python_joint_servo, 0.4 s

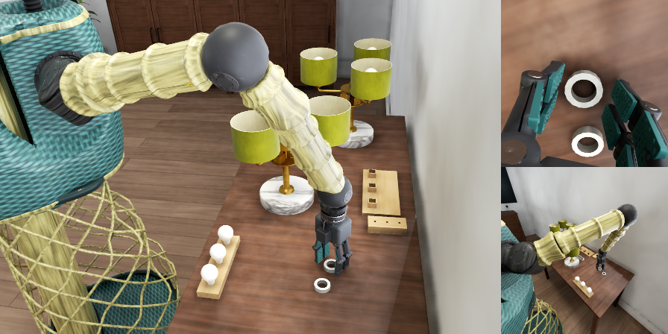R joints 130 56 -3 104 -72 -31 2, 566 -607 31, 0 0 -100, 28 -96 0, 54. Torso joints 688. Base. Camera 0 -1370 937, 35 77 -53, 89 -46 -7
arm.servo_j([2.262, 0.984, -0.057, 1.808, -1.256, -0.536, 0.043])
arm.gripper.move(0.054)
torso.move(0.688)
base.move(0.000, 0.000, 0.000)

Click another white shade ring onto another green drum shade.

arm.servo_j([2.233, 0.981, -0.046, 1.799, -1.261, -0.517, 0.049])
torso.move(0.687)
